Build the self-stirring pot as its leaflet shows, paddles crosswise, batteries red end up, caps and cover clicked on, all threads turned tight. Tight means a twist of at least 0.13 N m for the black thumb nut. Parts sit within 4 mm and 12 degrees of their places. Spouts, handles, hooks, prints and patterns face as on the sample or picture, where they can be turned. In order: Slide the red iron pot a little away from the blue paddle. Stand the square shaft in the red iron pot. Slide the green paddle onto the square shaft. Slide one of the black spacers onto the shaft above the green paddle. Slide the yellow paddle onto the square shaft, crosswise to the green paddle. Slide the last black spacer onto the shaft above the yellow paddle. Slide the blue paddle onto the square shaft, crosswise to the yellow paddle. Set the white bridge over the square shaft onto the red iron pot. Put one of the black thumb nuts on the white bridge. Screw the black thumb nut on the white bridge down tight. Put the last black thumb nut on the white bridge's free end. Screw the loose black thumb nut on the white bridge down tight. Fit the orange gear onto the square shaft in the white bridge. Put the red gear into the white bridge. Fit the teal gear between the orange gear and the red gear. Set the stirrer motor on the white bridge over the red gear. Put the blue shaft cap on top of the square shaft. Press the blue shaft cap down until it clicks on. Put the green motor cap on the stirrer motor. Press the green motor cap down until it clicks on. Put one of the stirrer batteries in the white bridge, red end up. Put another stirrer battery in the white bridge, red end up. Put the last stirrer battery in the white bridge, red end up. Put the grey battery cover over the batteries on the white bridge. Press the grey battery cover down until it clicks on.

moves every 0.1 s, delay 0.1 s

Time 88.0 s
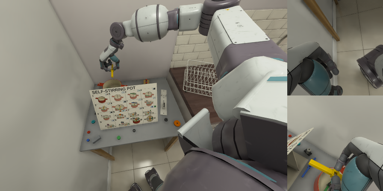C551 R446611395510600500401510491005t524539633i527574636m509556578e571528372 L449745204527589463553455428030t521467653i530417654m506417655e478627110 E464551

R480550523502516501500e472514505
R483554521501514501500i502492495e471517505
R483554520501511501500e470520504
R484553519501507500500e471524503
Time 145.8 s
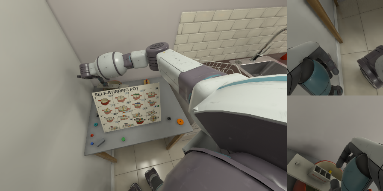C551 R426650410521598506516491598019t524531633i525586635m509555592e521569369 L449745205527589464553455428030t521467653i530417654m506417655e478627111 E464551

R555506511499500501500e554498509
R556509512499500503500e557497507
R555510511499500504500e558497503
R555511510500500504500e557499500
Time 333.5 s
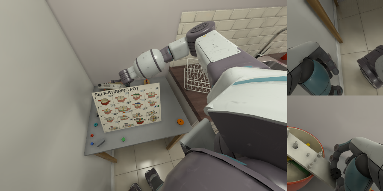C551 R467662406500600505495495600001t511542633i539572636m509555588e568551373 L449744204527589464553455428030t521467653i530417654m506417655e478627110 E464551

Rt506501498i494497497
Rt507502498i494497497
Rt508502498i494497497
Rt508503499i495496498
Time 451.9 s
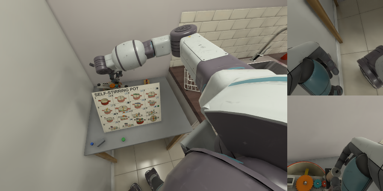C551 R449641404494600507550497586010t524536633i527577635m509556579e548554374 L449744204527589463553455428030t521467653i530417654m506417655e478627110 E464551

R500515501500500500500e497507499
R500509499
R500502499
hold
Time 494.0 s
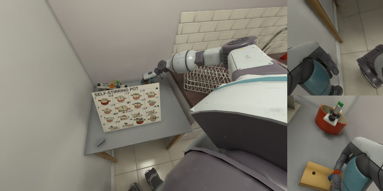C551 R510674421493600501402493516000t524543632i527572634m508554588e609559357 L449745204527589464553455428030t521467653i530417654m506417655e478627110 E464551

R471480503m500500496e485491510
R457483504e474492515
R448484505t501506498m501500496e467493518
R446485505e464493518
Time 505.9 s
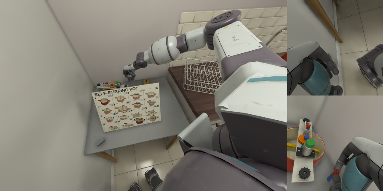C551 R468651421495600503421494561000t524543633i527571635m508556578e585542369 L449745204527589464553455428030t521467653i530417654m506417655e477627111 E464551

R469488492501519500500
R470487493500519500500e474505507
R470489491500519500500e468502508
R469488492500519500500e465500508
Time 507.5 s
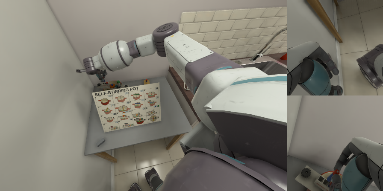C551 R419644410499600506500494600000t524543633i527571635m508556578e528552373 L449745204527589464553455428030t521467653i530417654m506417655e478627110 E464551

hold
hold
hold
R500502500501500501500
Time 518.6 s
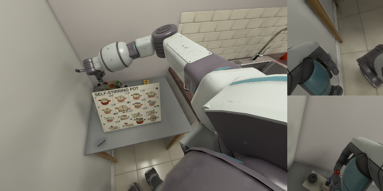C551 R413644411491599508500492600000t524542633i528570635m509555579e527553373 L449745204527589463553455428030t521467653i530417654m506417655e478627111 E464551

R501500500
hold
hold
hold
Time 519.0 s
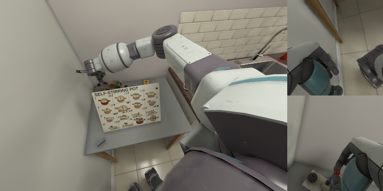C551 R413645411491599508500492600000t524542633i528570635m509555579e527554373 L449745204527589464553455428030t521467653i530417654m506417655e478627111 E464551

R500502500
R500504499501500500500
R500505498
R500506498501500501500
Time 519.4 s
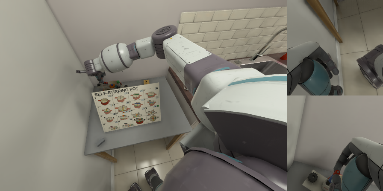C551 R413646411491599508500492600000t524542633i528570635m509555579e527555373 L449745204527589464553455428030t521467653i530417654m506417655e478627111 E464551

R500506499501500501500
R501506499501500500500
R500505499501500500500
R500505499
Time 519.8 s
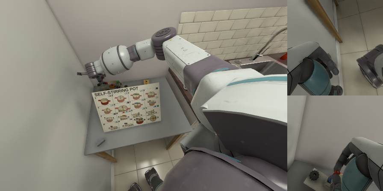C551 R413648410490599509500491600000t524542633i528570635m509555579e527556373 L449745204527589463553455428030t521467653i530417654m506417655e478627111 E464551

R500506500
R500506500
R500506500
R500506500
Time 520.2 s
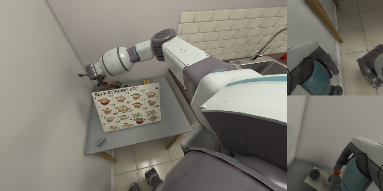C551 R413650410490599510500490600000t524542633i528570635m509555579e527558372 L449745204527589464553455428030t521467653i530417654m506417655e478627111 E464551

R500506500
R500506500e498500500
R500506500
R500506500
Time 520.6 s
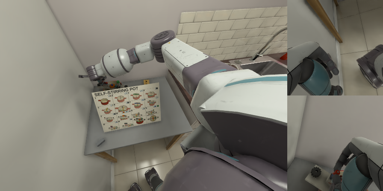C551 R413653410490599510500490600000t524542633i528570635m509555579e526559372 L449745204527589463553455428030t521467653i530417654m506417655e478627111 E464551

R500506499
R500506500
R500504500
hold
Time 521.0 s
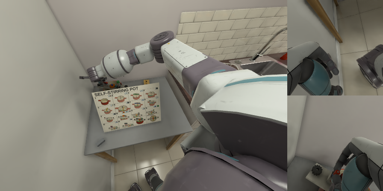C551 R414655410490599510500490600000t524542633i528570635m509555579e526560372 L449745204527589464553455428030t521467653i530417654m506417655e478627110 E464551

hold
hold
hold
Rt501503499i500497498
R500500500t500500501i500499500
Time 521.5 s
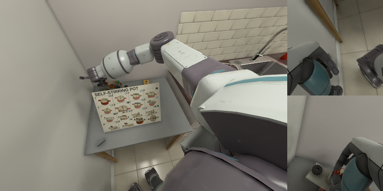C551 R414656410490599510500490600000t524542633i528570635m509555579e526560372 L449745204527589464553455428030t521467653i530417654m506417655e478627111 E464551

Rt500499500i500501500
hold
Rt500499500i500501500
Rt500499500i500501500
Rt500495500i499505500
R500498500t500497500i500502500
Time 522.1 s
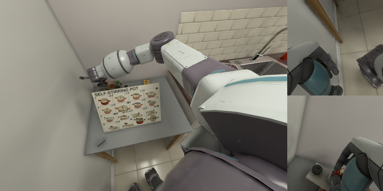C551 R414656410490599510500490600003t524540633i527572635m509555579e526560372 L449745204527589464553455428030t521467653i530417654m506417655e478627110 E464551

R500491500t500496500i499505500m500499502
R500481500t500494500i499507500m500499507
R500468500i499508500m500500507e505481503
R501459498500499500500t500498500m500500508e507475504
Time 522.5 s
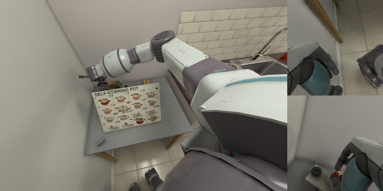C551 R414652410490599510500490599011t524535633i526579635m509554582e527558372 L449745204527589464553455428030t521467653i530417654m506417655e478627110 E464551

R503451492500496499500m500500507e513471504
R506452481499493498500m500500506e519472504
R510457469499490498500e524474504
R514465458498487498500e526477504
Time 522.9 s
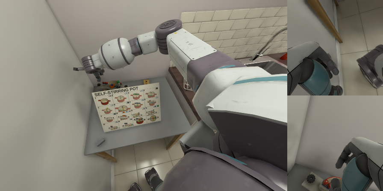C551 R415633406490599510495490599016t524533633i526584635m508554591e532548374 L449745204527589464553455428030t521467653i530417654m506417655e478627111 E464551

R517473452498485498500e527481503
R517477449499484497500e526483501
R517481447499484497500e523485500
R516482447498483497500e521486500
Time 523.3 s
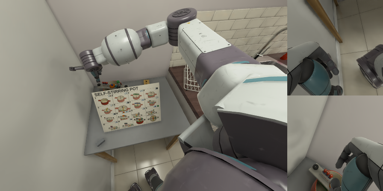C551 R421621387491599507475491596016t524533633i526584635m508555593e543539375 L449745204527589464553455428030t521467653i530417654m506417655e478627110 E464551

R517484446498483497500e519488500
R517483446499484497500e516487499
R518483446499485497500e513487498
R517483446499486497500e509487498
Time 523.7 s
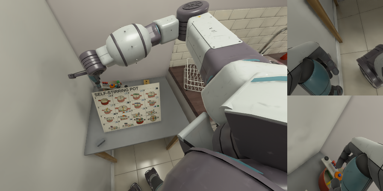C551 R428614365493600505453493588016t524533633i526584635m508555593e551534375 L449745204527589464553455428030t521467653i530417654m506417655e478627110 E464551

R517484446499488497500e505488499
R516484447499490497500e499488499
R516488446e491491500
R514496445499498499500e481497501
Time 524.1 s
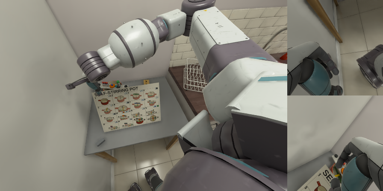C551 R435607343496600504438495579016t524533633i526584635m508555593e553529374 L449745204527589464553455428030t521467653i530417654m506417655e477627111 E464551

R509513448e469507501
R504529453e461518501
R499543462e458529500
R495550470e460535499
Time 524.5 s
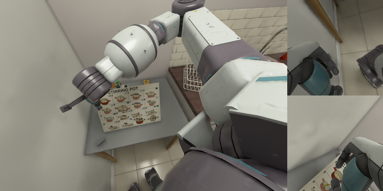C551 R439611322496600503437495578016t524533633i526584635m508555593e542531375 L449745205527589464553455428030t521467653i530417654m506417655e477627111 E464551

R493553476e464539497
R492553478e468540494
R492554479e470541493
R492555480e472542491
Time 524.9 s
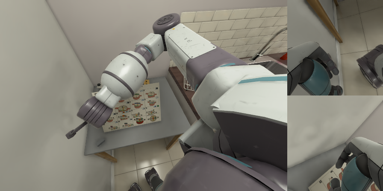C551 R436632311497600503437496578016t524533633i526584635m508555593e526547373 L449745204527589463553455428030t521467653i530417654m506417655e478627111 E464551

R492556480e474543489
R492553481e477541487
R493550482e480538486
R494545483e483535487
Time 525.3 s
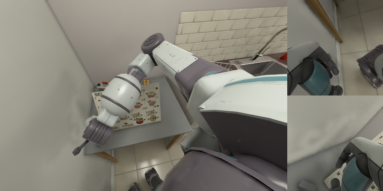C551 R433654303497600503437496577016t524533633i526584635m508555593e515564369 L449745205527589464553455428030t521467653i530417654m506417655e478627111 E464551

R495533487e488525490
R497522492e493516493
R499510497
hold
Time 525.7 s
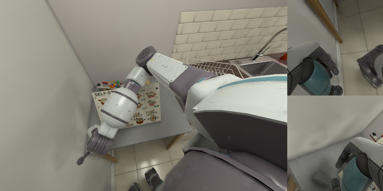C551 R431669297497600503437496577016t524533633i526584635m508555593e509575364 L449745205527589464553455428030t521467653i530417654m506417655e478627111 E464551

R500500500
hold
R499502499
R497509498
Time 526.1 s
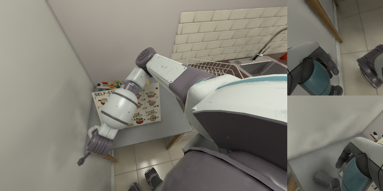C551 R430670297497600503437496577016t524533633i526584635m508555593e509576364 L449745204527589464553455428030t521467653i530417654m506417655e477627111 E464551

R495518497
R494525496e493516493
R494526497e493515493
R496520498e496511495
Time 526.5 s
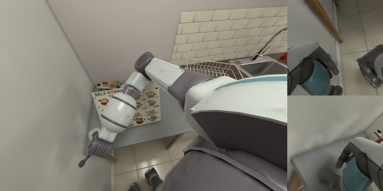C551 R428678295497600503437496577016t524533633i526584635m508555593e507580362 L449745204527589463553455428030t521467653i530417654m506417655e478627111 E464551

R499512500e500507497
R501506500e501503499
hold
hold
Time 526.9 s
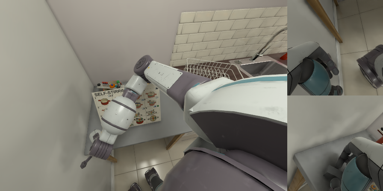C551 R428683295497600503437496577016t524533633i526584635m508555593e506584360 L449745204527589464553455428030t521467653i530417654m506417655e478627111 E464551

hold
R499500500t500503501i500496500
Rt500504501i500495500
Ri500495500
Rt501503500i501495500
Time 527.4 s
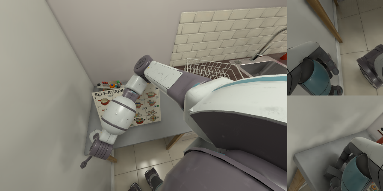C551 R428683295497600503437496577012t524535633i526581635m508555593e506584360 L449745204527589464553455428030t521467653i530417654m506417655e478627111 E464551

Ri501495500
Rt500502500i500495500
Rt500499499i500499499
Rt500503498i500497498m500500497
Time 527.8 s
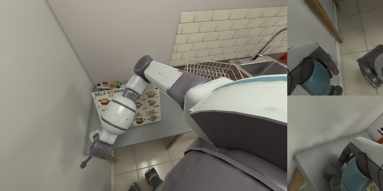C551 R428683295497600503437496577007t524537634i527576636m509555593e506584360 L449745204527589464553455428030t521467653i530417654m506417655e478627111 E464551

Rt501506496i501494496m500499496
Rt501507497m500500496
R501495501t501508497i501492497m500500496
R501487502m500500496
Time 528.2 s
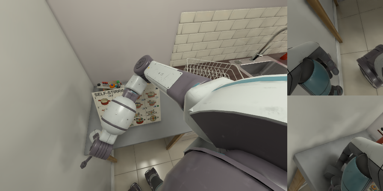C551 R428683295497600503437496577006t524538632i527575634m509554589e506584360 L449745204527589464553455428030t521467653i530417654m506417655e478627111 E464551

R503476506m500500496e506483508
R505467511t501507498m500500496e510475512
R506458516m500500496e514467516
R508452518e518464517
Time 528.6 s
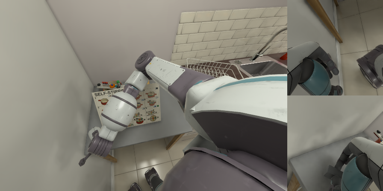C551 R429674298497600503437495577006t524538633i527575635m509554584e509577363 L449745205527589464553455428030t521467653i530417654m506417655e478627111 E464551

R508448519500502500500m500501497e519463516
R508448519500504500500e520463513
R508449518499505499500e519465511
R508448518500507499500e518465509
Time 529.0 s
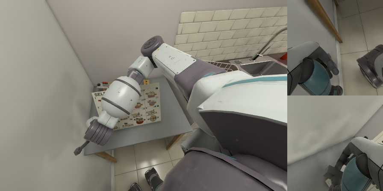C551 R432653305496600503439495579006t524538633i527574635m509555580e517563369 L449745204527589464553455428030t521467653i530417654m506417655e478627110 E464551

R508449519500508499500e517468508
R507447519500508500500e517467506
R508451522500509499500e518468506
R507452527501510499500e521469504
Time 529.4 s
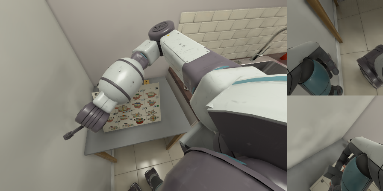C551 R436632313497600502447496585006t524538633i527574635m509555579e525549373 L449745204527589463553455428030t521467653i530417654m506417655e478627111 E464551

R506459535500511499500e526472504
R504466543500511500500e530477503
R503477549500511499500e531484503
R502481553501511500500e528488501
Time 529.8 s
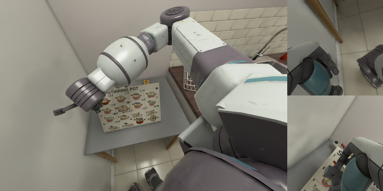C551 R439614327497600503461496592006t524538633i527574635m509555579e536537375 L449745204527589463553455428030t521467653i530417654m506417655e478627111 E464551

R501488554500511500500e525492501
R501493555500512500500e522496501
R500494556501512500500e518497500
R500494556501511500500e514497499
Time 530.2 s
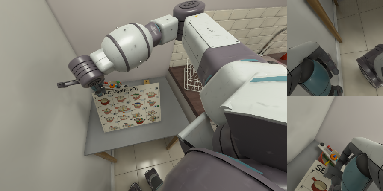C551 R440609349498600503476497597006t524538633i527574635m509555579e547534375 L449745204527589463553455428030t521467653i530417654m506417655e478627110 E464551

R500497555501511500500e511499499
R500497556501511500500e508500500
R497500555501511500500e503501500
R494508554501510500500e496505501
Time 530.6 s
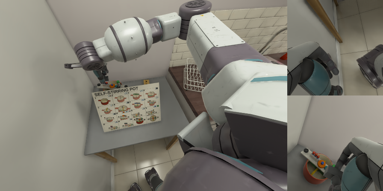C551 R440607372499600503492497600006t524538633i527574635m509555579e552533375 L449745205527589464553455428030t521467653i530417654m506417655e477627111 E464551

R488518549501510500500e487510501
R483528543501509500500e478515501
R478537534501508501500e471519500
R476542528501507501500e468522499
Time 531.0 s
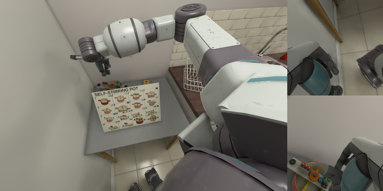C551 R436613393500600503506497600006t524538633i527574635m509555579e547537375 L449745204527589463553455428030t521467653i530417654m506417655e477627111 E464551

R475545522501507501500e465525498
R474547519501505500500e464527496
R475546516501503500500e467526495
R477541514e471524494
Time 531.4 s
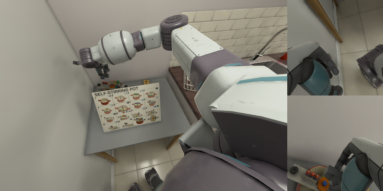C551 R426631404500600503516497599006t524538633i527574635m509555579e533546374 L449745204527589463553455428030t521467653i530417654m506417655e478627111 E464551

R482534511e478520494
R487525507e484515495
R492514503e491508497
R496507500
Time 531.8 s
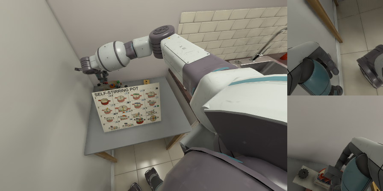C551 R419645409500600503517497598006t524538633i527574635m509555579e524554372 L449745204527589464553455428030t521467653i530417654m506417655e478627111 E464551

hold
R500499500501500501500
hold
hold
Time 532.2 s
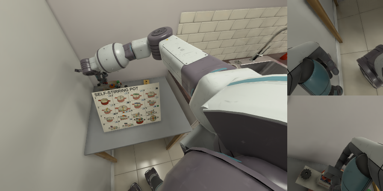C551 R418646410500600504517496598006t524538633i527574635m509555579e522555372 L449745204527589464553455428030t521467653i530417654m506417655e478627111 E464551

R500502499
R500504499501500499500
R500505500502500499500
R499505500502499499500
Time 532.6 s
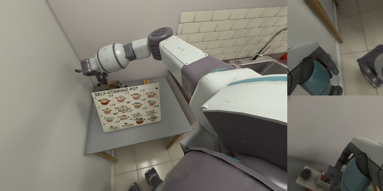C551 R418647409500600505517495598006t524538633i527574635m509555579e522556372 L449745204527589464553455428030t521467653i530417654m506417655e478627111 E464551

R500505500502499500500
R500505500
R500505500
R500505500
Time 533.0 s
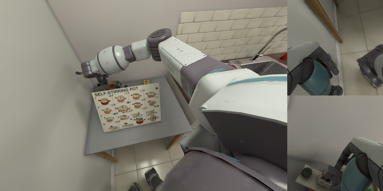C551 R418649409500600507516493598006t524538633i527574635m509555579e522557372 L449745204527589464553455428030t521467653i530417654m506417655e478627111 E464551

R500506500
R500505500
R500505500
R500505500
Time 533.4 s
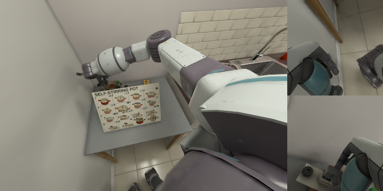C551 R418651410500600507516493598006t524538633i527574635m509555579e522558371 L449745204527589464553455428030t521467653i530417654m506417655e478627111 E464551

R500506500
R500505500
R500503500
R500502500
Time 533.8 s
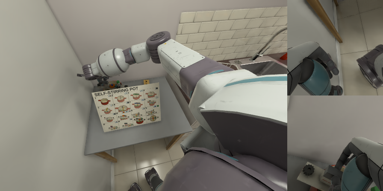C551 R418653410500600507516493598006t524538633i527574635m509555579e521560371 L449745204527589464553455428030t521467653i530417654m506417655e478627111 E464551

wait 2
R500500500
hold
Rt500507498i501492496m500500499
hold
Rt500505499i501493497
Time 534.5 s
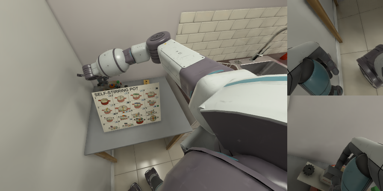C551 R418653409500600507516493598006t524538633i527574635m509555579e521560371 L449745204527589464553455428030t521467653i530417654m506417655e478627111 E464551

Rt500502500i500497499
Rt501500500i500501500m500500501
Rt500499500
Ri500501500
R500501501t500499500i500501500
Rt500497500i499503500
Rt500496500
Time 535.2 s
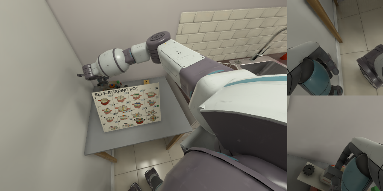C551 R418653410500600507516493598009t524537633i526576635m509555579e521560371 L449745204527589464553455428030t521467653i530417654m506417655e478627111 E464551

Ri500502500
Rt501500500i500502500m500499505
Rt500502500i500502500m500500507
R500495499m500500507
